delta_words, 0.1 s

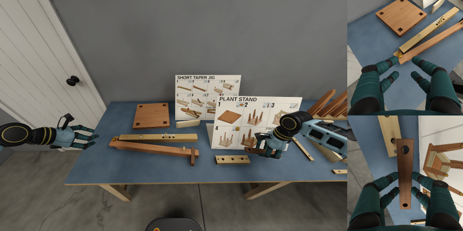R 444 540 289, 1 100 0, 15 0 99, 22, tips 19 -19 130, 19 19 131, -19 19 131, -19 -19 131. L -369 444 307, 41 76 50, 77 1 -64, 25, tips 18 21 131, 19 -21 131, -19 -21 131, -19 21 131. Base. Head 0 45. Camera 619, 0 71 71, 100 0 0

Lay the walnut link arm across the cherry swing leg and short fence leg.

R left 76 up 9 away 11 cw 5 close 15t500515494i500474487m500474487r500526488 L right 0 open 1t500500500i500499500m500500500r500500500 B500500500 E499500
